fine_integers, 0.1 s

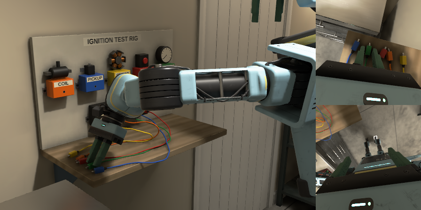R 298 20 1354, 0 0 -100, 0 -100 0, 110. L 414 618 948, -12 56 -82, 98 19 -1, 22. Camera -470 1021 1383, 78 -56 -26, -58 -81 0
29813,2043,135401,-31413,0,-15,11000,41394,61802,94773,-16738,-20146,-5105,2244

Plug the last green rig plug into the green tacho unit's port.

29824,2036,135398,-31413,-18,-12,11000,41392,61800,94873,-16744,-20150,-5108,44
